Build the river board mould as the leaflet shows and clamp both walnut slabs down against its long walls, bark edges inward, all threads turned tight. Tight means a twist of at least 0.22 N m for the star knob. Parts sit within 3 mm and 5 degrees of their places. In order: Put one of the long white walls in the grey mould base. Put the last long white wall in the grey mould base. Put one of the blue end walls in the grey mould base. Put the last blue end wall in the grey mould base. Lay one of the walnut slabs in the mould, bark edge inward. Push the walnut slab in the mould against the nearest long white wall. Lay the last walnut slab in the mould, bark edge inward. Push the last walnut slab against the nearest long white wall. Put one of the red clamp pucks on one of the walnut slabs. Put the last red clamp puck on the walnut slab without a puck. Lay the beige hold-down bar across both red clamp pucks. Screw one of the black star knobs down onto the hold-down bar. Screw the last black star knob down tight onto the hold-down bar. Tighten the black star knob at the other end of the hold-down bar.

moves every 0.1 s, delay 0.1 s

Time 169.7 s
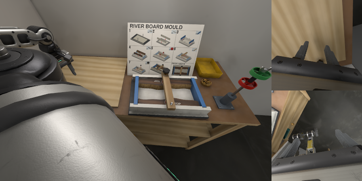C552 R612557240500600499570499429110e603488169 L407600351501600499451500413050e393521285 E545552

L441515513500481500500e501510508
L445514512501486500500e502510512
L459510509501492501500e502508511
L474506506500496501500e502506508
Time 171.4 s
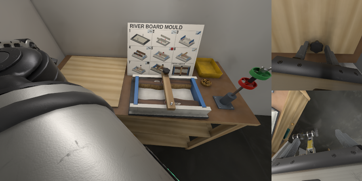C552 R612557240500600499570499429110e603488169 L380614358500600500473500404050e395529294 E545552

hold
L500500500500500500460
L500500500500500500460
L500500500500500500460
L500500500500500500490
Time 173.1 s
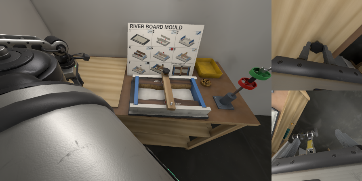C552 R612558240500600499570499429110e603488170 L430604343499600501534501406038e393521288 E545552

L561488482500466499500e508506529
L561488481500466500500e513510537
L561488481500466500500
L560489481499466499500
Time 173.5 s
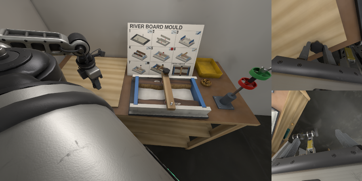C552 R612557240500600499570499429110e603488170 L460598334499600501578501437038e399525306 E545552

L560488482500466499500
L561488482500467500500
L561488482500467500500
L561488482500466499500e562502550
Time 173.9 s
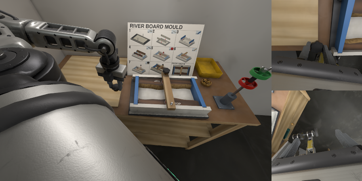C552 R612557240501600499570499429110e603488169 L483593327499600500597501475038e412527324 E545552

L561488481500466499500e568500542
L561488481500467499500e572497534
L561490481499469499500e574497524
L560490481499473500500
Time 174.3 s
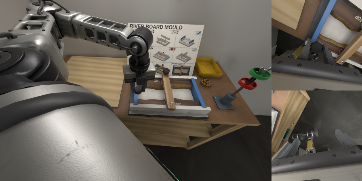C552 R612558240500600499570499429110e603488169 L509588320500600500597500524038e441528343 E545552

L559493481500479500500
L558498482500485499500
L547505485500491499500
L529511491500496499500
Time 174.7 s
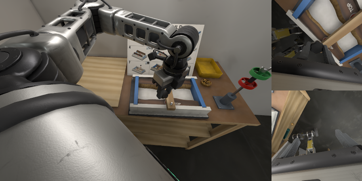C552 R612558240500600499570499429110e603488170 L535586312499600500584501554038e472527347 E545552

L513511496
L504506499
hold
hold
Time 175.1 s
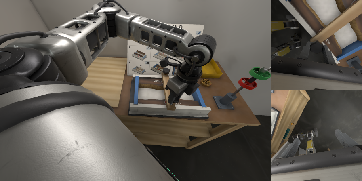C552 R612557240500600499570499429110e603488169 L543589309500600500582500557038e481529345 E545552

hold
L499503501
L499505501
L499505501
L500505501
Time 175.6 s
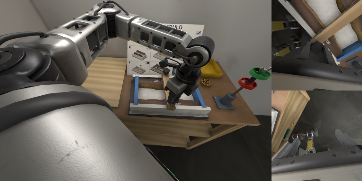C552 R612557240500600499570499429110e603488169 L543591309500600500582500557038e480530345 E545552

L500505500
L500505500
L500505499
L500505500
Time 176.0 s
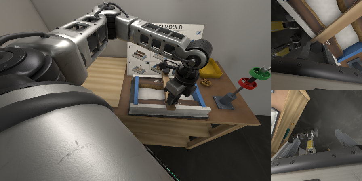C552 R612557240500600499570499429110e603488170 L543593310500600500582500557038e480531345 E545552

L500504500
hold
hold
L500501500500524500500e501497500
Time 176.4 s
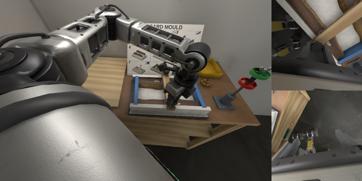C552 R612558240500600499570499429110e603488170 L543594310500600500582500557037e480532345 E545552

L500501500500548500500
L500501500500557500500
L500501500500558500500
L499501500500558500500e501494500
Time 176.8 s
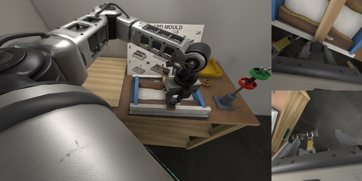C552 R612558240500600499570499429110e603488170 L543594310500600500600500494037e481531345 E545552

L499501500500558500500
L499501500500559500500
L499501501500559500500
L499501501500558500500
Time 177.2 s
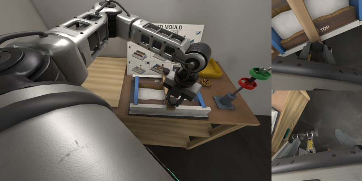C552 R612558240500600499570499429110e603488170 L543594310500600500568500427037e481529345 E545552

L499501501500558500500
L499501501500559500500e500497500
L499501501500559500500
L499501501500558500500
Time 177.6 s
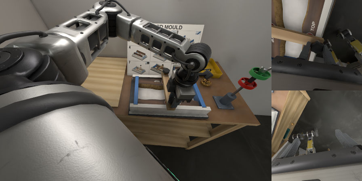C552 R612558240500600499570499429110e603488170 L543594309500600500488500401037e481528345 E545552

L499501501500558500500
L499501501500558500500e499495501
L499501501500558500500
L499501501500559500500
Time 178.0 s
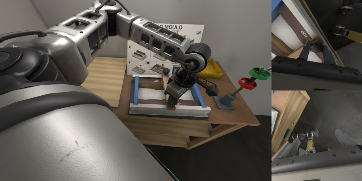C552 R612557240500600499570499429110e603488170 L543594309500600500417500445037e481527345 E545552

L499501501500559500500
L499501501500558500500
L500501501500558500500
L500501501500558500500e500496500
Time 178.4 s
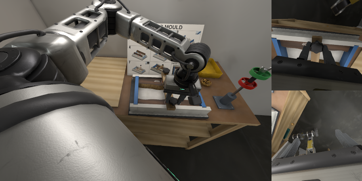C552 R612557240500600499570499429110e603488170 L543594309501600500404501528037e481527345 E545552

L500501501500558500500
L500501501500558500500
L500501501500559500500
L500501501500559500500
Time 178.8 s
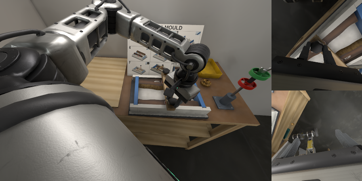C552 R612558240500600499570499429110e603488170 L543595309500600500469500595037e481526345 E545552

L500501501500554500500
L500501501500534500500e500496500
L500501501500513500500
hold
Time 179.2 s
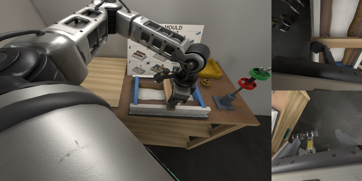C552 R612558240500600499570499429110e603488170 L543595310500600500531500595037e481525345 E545552

hold
L500500500500500500500
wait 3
L500500501500475500510
L500501501500450500500
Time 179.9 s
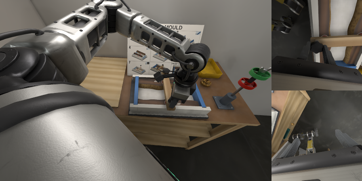C552 R612558240500600499570499429110e603488170 L543595309500600500529500596037e481525345 E545552

L500501500500441500500
L500500500500441500500
L500499500500440500500e499500500
L500500500500440500500
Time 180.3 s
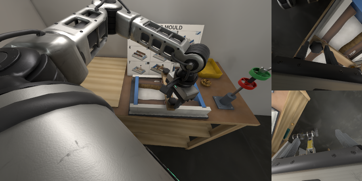C552 R612558240500600499570499429110e603488170 L543595310500600500445500584047e481526345 E545552

L500500500500441500500
L500500500500441500500
L500500500500440500500e501500500
L500500500500440500500
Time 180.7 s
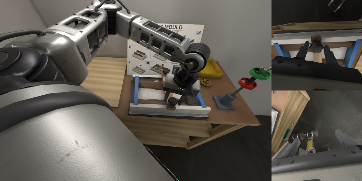C552 R612557240500600499570499429110e603488169 L543594310500600500401500511047e481527345 E545552

L500500500500440500500
L500501500500441500500
L500500500500441500500
L500500500500440500500e500501500
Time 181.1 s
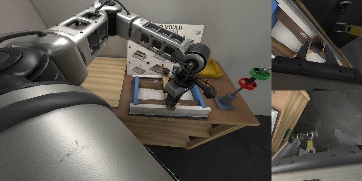C552 R612558240500600499570499429110e603488170 L543595310500600500429500430047e481529345 E545552

L500500500500440500500
L500500500500441500500
L500500500500441500500
L500500500500440500500e500500500
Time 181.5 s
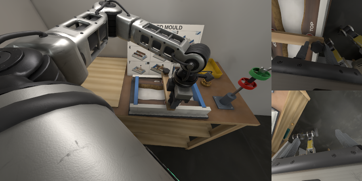C552 R612558240500600499570499429110e603488170 L543595310500600500509500400047e481530345 E545552

L500500500500440500500
L500500500500441500500
L500500500500441500500
L500500500500440500500
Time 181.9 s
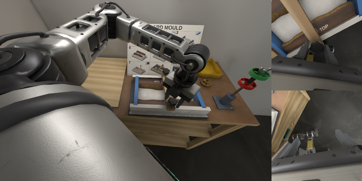C552 R612558240500600499570499429110e603488170 L543595310500600500576500435047e480531345 E545552

L500500499500440500500e500502500
L500500500500441500500
L500500500500441501500
L500500500500444501500e501500500
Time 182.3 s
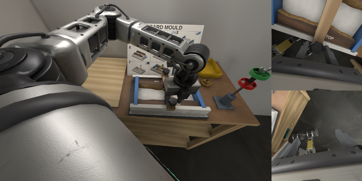C552 R612558240500600499570499429110e603488170 L543595310500600500596500529047e480532345 E545552

L500500500500465500500
L500500500500487500500
L500500500500498500500
hold
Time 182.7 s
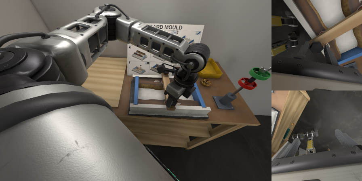C552 R612558240500600499570499429110e603488170 L543595310500600500575500566047e480532345 E545552

L500500500500505500460
L500500500500525500460
L500500500500547500463
L500500500500557500500
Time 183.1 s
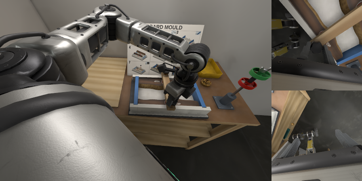C552 R612558240500600499570499429110e603488170 L543595310500600500584500554037e480532345 E545552

L500500500500559500500
L500500500500560500500e501496500
L499500500500560500500
L499500500500560500500
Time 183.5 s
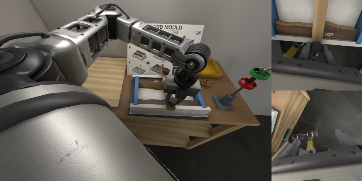C552 R612558240500600499570499429110e603488170 L543595310500600500592500460037e481531345 E545552

L499500500500560500500
L499500500500559500500e501494500
L499500500500559500500
L499500500500560500500
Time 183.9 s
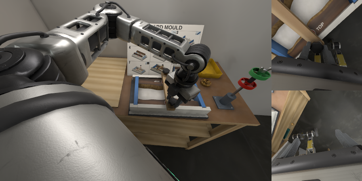C552 R612558240500600499570499429110e603488170 L543595309500600500528500404037e481529345 E545552

L499500501500560500500
L499500501500560500500
L499500501500559500500
L499500501500559500500e500495500
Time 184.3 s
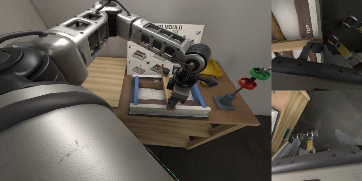C552 R612558240500600499570499429110e603488170 L543595309500600500443500418037e481528345 E545552

L499500502500560500500
L499500502500560500500
L499500502500559500500
L499500502500559500500
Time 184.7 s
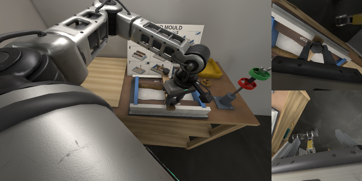C552 R612558240500600499570499429110e603488170 L543595309500600500402500482037e481528345 E545552

L500500502500559500500e500496501
L500500502500560500500
L500500502500560500500
L500500502500559500500
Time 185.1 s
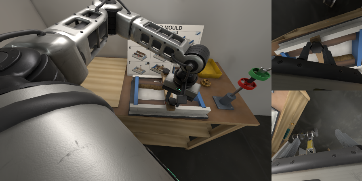C552 R612558240500600499570499429110e604488170 L543595309500600500431500573037e481527345 E545552

L500500502500559500500
L501500501500560500500e502496499
L501500501500556500500
L501500501500535500500
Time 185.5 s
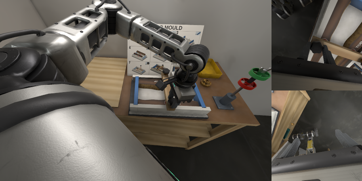C552 R612558240500600499570499429110e603488170 L543595309500600500502500600037e481526345 E545552

hold
L501500501500502500500
hold
hold
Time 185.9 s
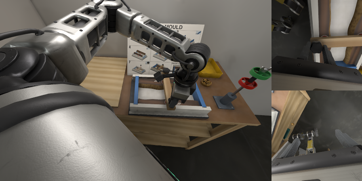C552 R612557240500600499570499429110e603488169 L543594310500600500533500595037e482525345 E545552

L501500500500475500510
L501500500500450500500
L500500501500440500500e500501500
L499501500500440500500
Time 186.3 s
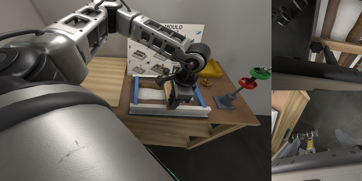C552 R612557240500600499570499429110e603488169 L543594309500600500498500600047e481525345 E545552

L500501500500440500500
L500500500500440500500e500502501
L500499500500441500500
L500500500500441500500
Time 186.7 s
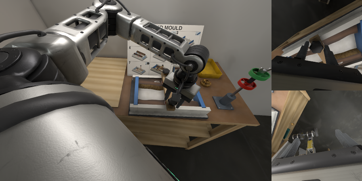C552 R612558239500600499570499429110e603488170 L543595310500600500421500561047e481527345 E545552

L500500500500440500500e501500500
L500500500500440500500
L500500500500441500500
L500500500500441500500
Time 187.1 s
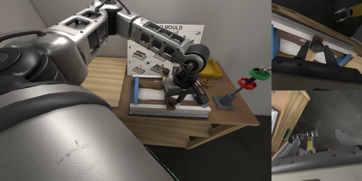C552 R612558240500600499570499429110e603488170 L543595310500600500403500478047e481527345 E545552

L500500500500440500500
L500500500500440500500e500501500
L500500500500440500500
L500500500500441500500
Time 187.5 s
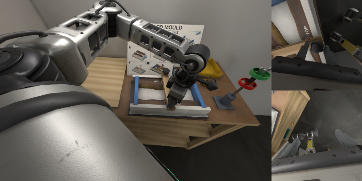C552 R612558240500600499570499429110e603488170 L543595310500600500466500406047e481529345 E545552

L500500500500441500500
L500500500500440500500
L500500500500440500500e500499500
L500500500500440500500
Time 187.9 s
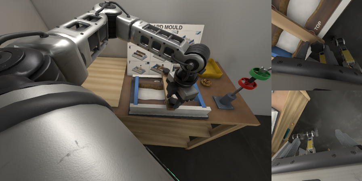C552 R612558240500600499570499429110e603488170 L543595310500600500541500409047e481530345 E545552

L500500500500441500500
L500500500500441500500
L500500500500440501500
L500500500500440501500
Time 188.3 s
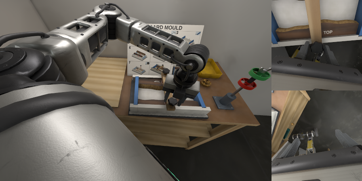C552 R612558240500600499570499429110e603488170 L543595310500600500599500485047e480532345 E545552

L500500500500441500500e500500500
L500500500500445500500
L500500500500465500500
L500500500500487500500
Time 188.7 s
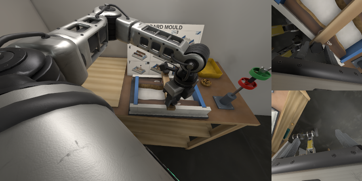C552 R612558240500600499570499429110e603488169 L543595310500600500582500557047e480532345 E545552

hold
hold
L500500499500525500460
L500500500500549500460
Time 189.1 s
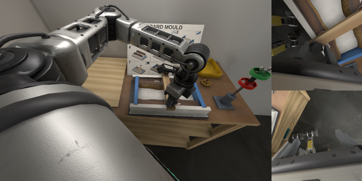C552 R612558240500600499570499429110e603488169 L543595310500600500575500566047e480532345 E545552

L500500500500559500462
L500500500500559500500
L500500500500560500500e501495500
L499500500500560500500
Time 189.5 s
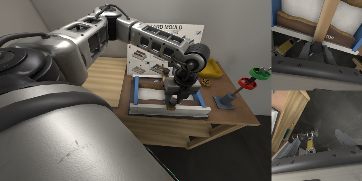C552 R612558240500600499570499429110e603488170 L543595310500600500600500493038e480532345 E545552

L499500500500560500500
L499500500500559500500
L499500500500559500500e501496500
L499500500500560500500
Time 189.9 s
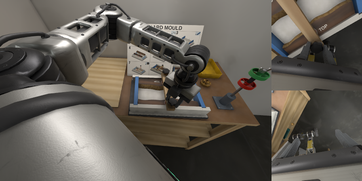C552 R612558240500600499570499429110e603488170 L543596310500600500548500412038e481530345 E545552

L499500500500560500500
L499500501500559500500e500496500
L499500501500559500500
L499500501500560500500
